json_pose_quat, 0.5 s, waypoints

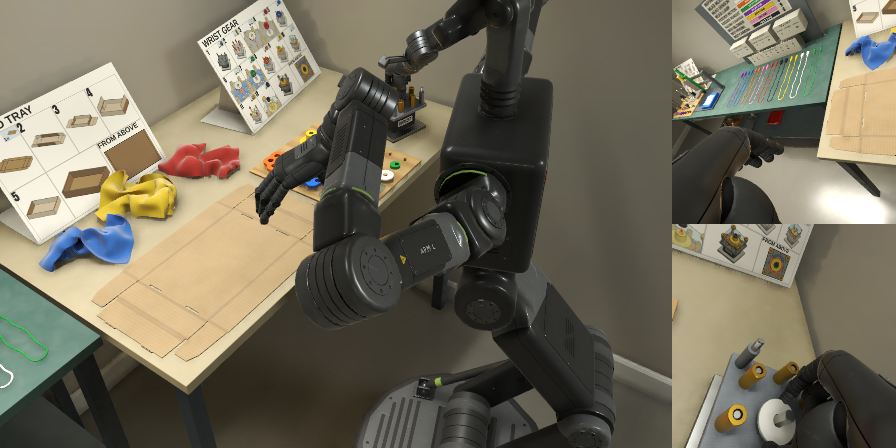R 303 -648 95, 1 0 -100, 64 -76 1, 24, tips 14 19 124, 15 72 125, 6 45 63, -10 43 56, -22 42 51. L 276 239 387, 0 1 -100, -94 -34 0, 96, tips 15 12 123, 21 -106 124, 4 -106 125, -13 -107 122, -28 -104 102. Base. Camera -34 1056 1069, 23 -74 -64, -96 -27 -3
{"right": {"position": [0.303, -0.648, 0.095], "rotation": [0.003, 0.939, 0.343, 0.004], "gripper": 0.024, "thumb": [0.014, 0.019, 0.124], "index": [0.015, 0.072, 0.125], "middle": [0.006, 0.045, 0.063], "ring": [-0.010, 0.043, 0.056], "little": [-0.022, 0.042, 0.051]}, "left": {"position": [0.276, 0.239, 0.387], "rotation": [0.002, -0.819, 0.574, 0.001], "gripper": 0.096, "thumb": [0.015, 0.012, 0.123], "index": [0.021, -0.106, 0.124], "middle": [0.004, -0.106, 0.125], "ring": [-0.013, -0.107, 0.122], "little": [-0.028, -0.104, 0.102]}, "base": [0.000, 0.000, 0.000]}

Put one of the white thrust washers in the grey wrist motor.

{"right": {"position": [0.306, -0.642, 0.129], "rotation": [0.004, 0.939, 0.343, 0.004], "gripper": 0.033, "thumb": [0.014, 0.011, 0.124], "index": [0.015, 0.079, 0.125], "middle": [0.006, 0.044, 0.065], "ring": [-0.010, 0.042, 0.058], "little": [-0.022, 0.041, 0.052]}}
